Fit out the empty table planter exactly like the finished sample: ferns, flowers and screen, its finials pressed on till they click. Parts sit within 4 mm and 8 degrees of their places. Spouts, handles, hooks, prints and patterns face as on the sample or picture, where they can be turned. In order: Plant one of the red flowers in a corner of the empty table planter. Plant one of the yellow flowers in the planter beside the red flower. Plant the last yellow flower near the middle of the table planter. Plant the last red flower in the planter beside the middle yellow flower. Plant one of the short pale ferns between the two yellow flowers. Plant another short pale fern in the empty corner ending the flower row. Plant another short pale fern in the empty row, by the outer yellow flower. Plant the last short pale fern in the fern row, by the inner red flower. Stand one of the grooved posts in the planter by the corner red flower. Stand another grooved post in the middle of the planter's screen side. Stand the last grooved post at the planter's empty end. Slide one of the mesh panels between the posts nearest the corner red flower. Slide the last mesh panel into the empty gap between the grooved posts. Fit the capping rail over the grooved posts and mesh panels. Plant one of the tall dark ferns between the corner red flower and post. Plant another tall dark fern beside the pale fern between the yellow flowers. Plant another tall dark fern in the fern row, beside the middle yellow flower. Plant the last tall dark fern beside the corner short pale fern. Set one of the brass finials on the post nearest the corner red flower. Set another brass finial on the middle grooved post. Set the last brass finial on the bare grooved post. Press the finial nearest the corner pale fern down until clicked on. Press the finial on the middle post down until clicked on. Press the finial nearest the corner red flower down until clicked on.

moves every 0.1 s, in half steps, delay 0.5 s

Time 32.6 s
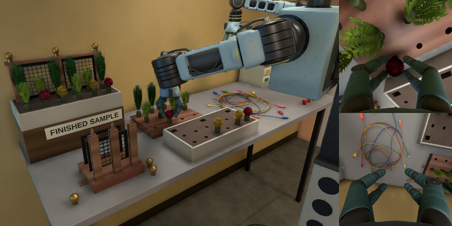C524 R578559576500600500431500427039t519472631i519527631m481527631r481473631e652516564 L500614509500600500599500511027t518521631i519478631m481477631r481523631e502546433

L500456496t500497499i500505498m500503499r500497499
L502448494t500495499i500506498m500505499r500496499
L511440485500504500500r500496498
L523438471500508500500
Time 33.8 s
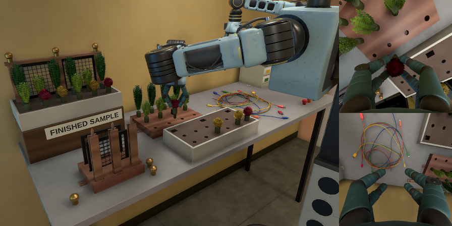C524 R578559576500600500431500427039t519472631i519527631m481527631r481473631e652516564 L509597498499600501600501498018t519516631i519482631m481480631r481519631e497540422

L578506408498532498500
L563522425498526498500
L542536450498516498500
L523542473
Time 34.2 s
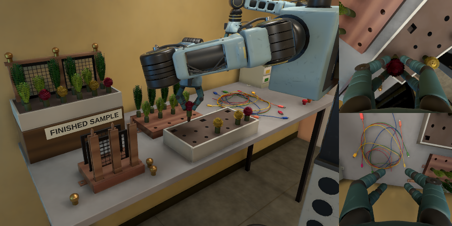C524 R578559576500600500431500427039t519472631i519527631m481527631r481473631e652516564 L524594481499600501597501478017t519516631i519483631m481480631r481518631e496539410

L509540488i500504499r500498499
L504536496
L502528498
L502520498
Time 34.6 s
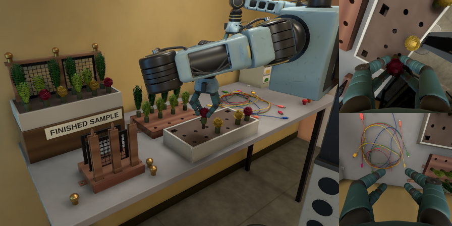C524 R578559576500600500431500427039t519472631i519527631m481527631r481473631e652516564 L534596468499600501593501462017t519516631i519483631m481480631r481518631e496540402

hold
hold
hold
hold
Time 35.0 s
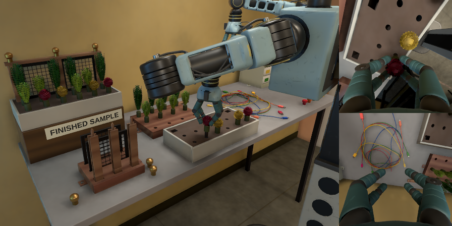C524 R578559576500600500431500427039t519472631i519527631m481527631r481473631e652516564 L535603467500600500592500461016t519516631i519483631m481481631r481518631e497542401

hold
hold
L500508498
L500518498
L500524498
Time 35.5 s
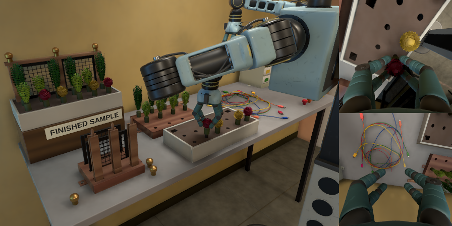C524 R578559576500600500431500427039t519472631i519527631m481527631r481473631e652516564 L536604467500600500592500461016t519516631i519483631m481481631r481519631e497543401

L502522498
L502516498m500503499r500497499
L502508498
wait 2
Lt500499500i500502500m500501500r500499500
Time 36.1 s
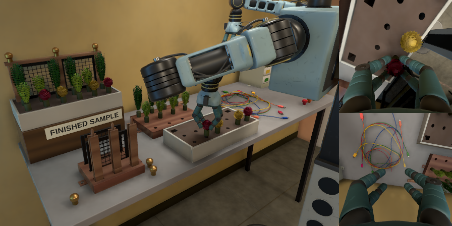C524 R578559576500600500431500427039t519472631i519527631m481527631r481473631e652516564 L535607467500600500592500461016t519516631i519483631m481481631r481519631e498544401

Lt500501500i500499500m500499500r500501500
Lt500502500i500498500m500498500r500502500
Lt500504500i500496500m500496500r500504500
Lt500512500i500490500m500490500r500510500
Lr500510500
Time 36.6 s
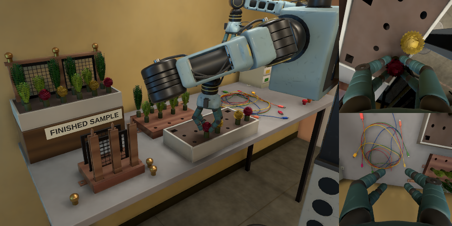C524 R578559576500600500431500427039t519472631i519527631m481527631r481473631e652516564 L536608467500600500592500461018t519517631i519483631m481480631r481519631e498544401

Lt500507500m500495500r500505500
hold
L500490498
L500474498
L500456500
L502444500
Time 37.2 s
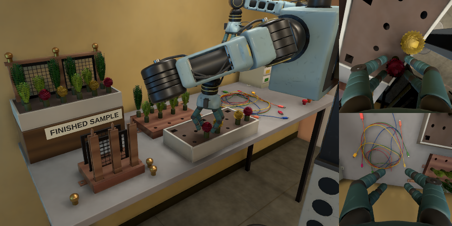C524 R578559576500600500431500427039t519472631i519527631m481527631r481473631e652516564 L535608467500600500592500461037t519527631i519474631m481472631r481528631e498544401

L493438516500496500500
L480440543500486500500e490474539
L466448576500474500500
L453462602500464500500
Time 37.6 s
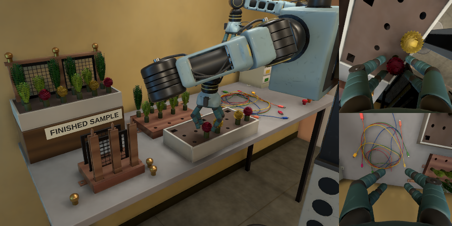C524 R578559576500600500431500427039t519472631i519527631m481527631r481473631e652516564 L535605467500600500592500461039t519527631i519473631m481472631r481527631e497543401

L445476619500460500500
L442484627500458500500
L442488629502456500500
L442490629502456502500
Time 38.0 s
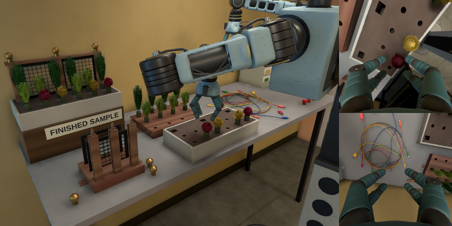C524 R578559576500600500431500427039t519472631i519527631m481527631r481473631e652516564 L533595473500600500595500467039t519527631i519473631m481472631r481527631e496539406

L440490629502456502500
L440492629502456502500
L440496627502456502500
L440500627502456502500
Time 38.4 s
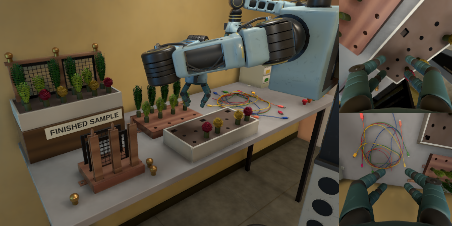C524 R578559576500600500431500427039t519472631i519527631m481527631r481473631e652516564 L523592493501600499600499490039t519527631i519473631m481472631r481527631e497539422

L445512613502460504500
L456530590504468504500
L471548559504478504500
L483558531
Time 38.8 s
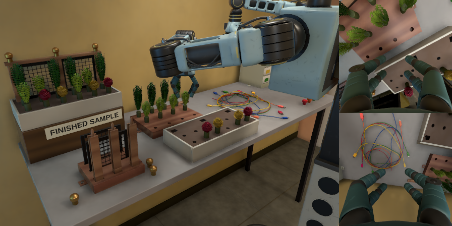C524 R578559576500600500431500427039t519472631i519527631m481527631r481473631e652516564 L513591515501600499599499515039t519527631i519473631m481472631r481527631e502538440

L490560510
L496552500
L498542496
L500530496
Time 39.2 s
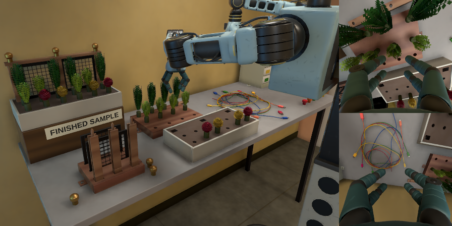C524 R578559577500600500431500427039t519472631i519527631m481527631r481473631e652516564 L506595532501600499594499534039t519527631i519473631m481472631r481527631e513536455

L500518498
hold
hold
hold
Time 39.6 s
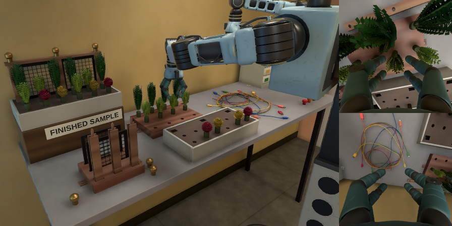C524 R578559576500600500431500427039t519472631i519527631m481527631r481473631e652516564 L505604533500600500593500536039t519527631i519473631m481472631r481527631e516540458

L500500496500498500500
hold
L502498496
hold
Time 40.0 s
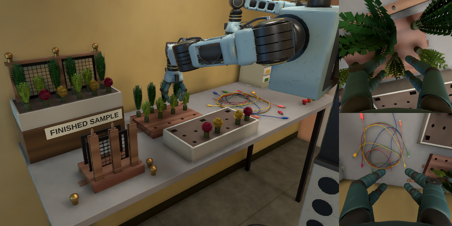C524 R578559576500600500431500427039t519472631i519527631m481527631r481473631e652516564 L505606534500600500593500536039t519527631i519473631m481472631r481527631e517541458

hold
L500498494t500495500i500505500m500504500r500496500
hold
Lt500495500m500504500r500496500
Lt500495500i500505500m500504500r500496500
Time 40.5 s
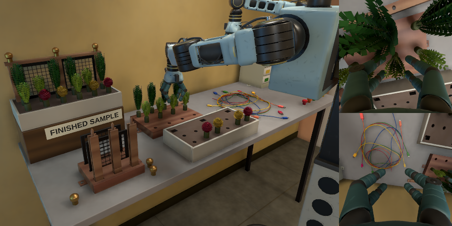C524 R578559576500600500431500427039t519472631i519527631m481527631r481473631e652516564 L505606534500600500593500537039t519527631i519473631m481472631r481527631e517541458

Lt500495500i500505500m500504500r500496500
Lt500495500m500504500r500496500
Lt499500500i500499500m500504500r500496500
L500496496i500499500m500504501r500496501
L500482496t500498499i500502499m500501500r500499500
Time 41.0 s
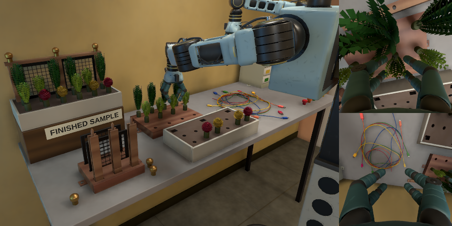C524 R578559576500600500431500427039t519472631i519527631m481527631r481473631e652516564 L505606533500600500593500537029t519522631i519477631m481476631r481524631e516541458

L500466496t500494498i500507498m500504498r500496498
L502452496r500496498
L504444494t500496499m500505498
L517440481
